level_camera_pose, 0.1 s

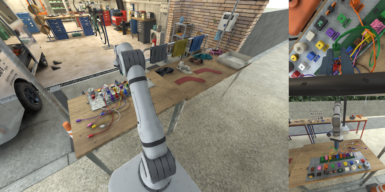R -194 489 799, -10 96 26, 97 16 -20, 13. Base. Camera 708, 0 70 72, 100 0 0
R452622450490596526597516480013 B500500500

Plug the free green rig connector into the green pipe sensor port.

R452625464493592538599512489000
